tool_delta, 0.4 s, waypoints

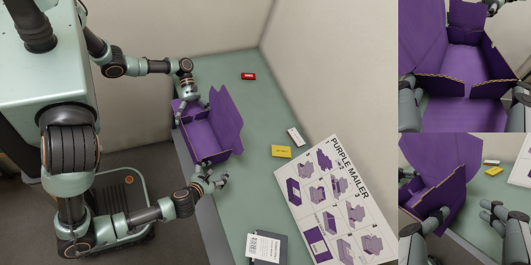R 163 1040 447, 53 47 71, 78 5 -62, 52, tips 0 -35 145, 12 34 147, -12 34 146. L 95 1096 702, 28 38 -88, -94 -6 -32, 126, tips 0 85 139, 12 -81 143, -12 -71 146. Base. Camera 1136, 8 86 50, 100 -10 0

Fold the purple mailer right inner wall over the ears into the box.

R504471518501495520501t500500500i500500500m500500500 L500500500500500500500t500498501i500500500m500503501 B500500500
